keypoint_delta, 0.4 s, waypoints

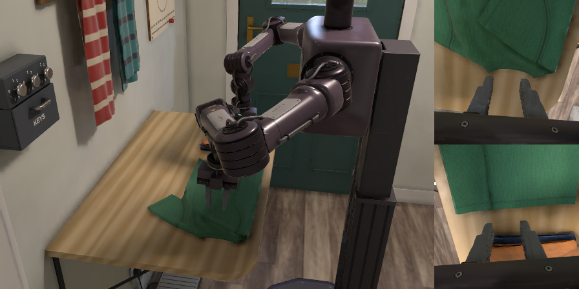R 74 746 1437, -5 100 1, -98 -6 18, 35. L -4 747 1038, -6 100 1, 98 6 -18, 35. Base. Camera 861, 0 47 88, 100 0 0

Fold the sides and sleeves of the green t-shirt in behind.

R441455519518498497506504499 L432455515518497496506502498 B500500500
